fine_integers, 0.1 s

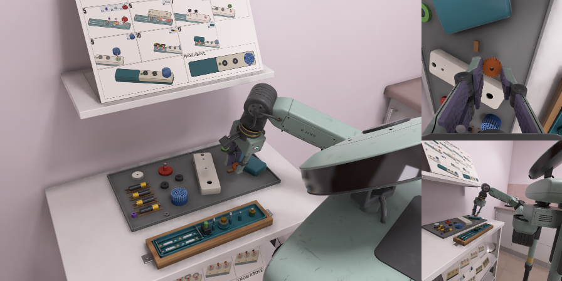R 589 -237 939, 31 -7 -95, -92 24 -31, 24. Base. Camera 38 475 1611, 56 -62 -55, -73 -68 1
58880,-23711,93886,-17798,23105,-3619,2384,0,0,0

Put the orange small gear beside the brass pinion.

55230,-18112,94586,-17992,24248,-2038,1828,-5,1,-1
